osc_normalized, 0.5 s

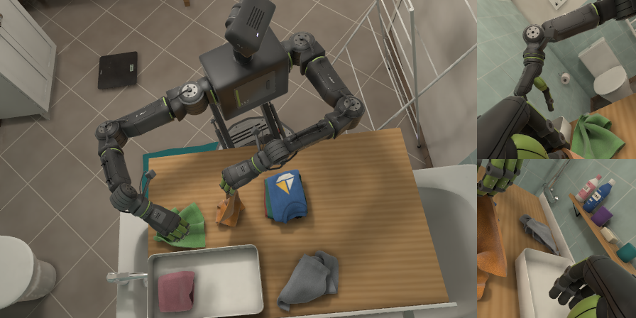R 432 -443 1042, 18 13 -98, 78 59 22, 32, tips 15 24 124, 21 70 125, 4 70 125, -13 71 122, -28 72 109. L 379 -243 1067, -2 -43 -90, 4 90 -43, 0, tips 16 -40 124, 22 -51 126, 3 -48 125, -13 -47 122, -27 -49 109. Base. Camera 805 -252 2248, -38 6 -92, 41 90 -11

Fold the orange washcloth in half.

[-0.001, 0.019, 0.023, 0.149, 0.033, -0.088, 0.34, 0.000, 0.000, 0.000, 0.000, 0.000, 0.000, 0.000, 0.000, 0.000, 0.000, 0.000, 0.000, 0.000, 0.000, 0.000, 0.045, 0.069, 0.486, -0.069, 0.003, 0.074, 1.00, 0.000, 0.000, 0.000, 0.000, 0.000, 0.000, -0.001, 0.006, 0.006, 0.000, 0.000, 0.000, 0.000, 0.000, 0.000, 0.000, 0.000, 0.000]
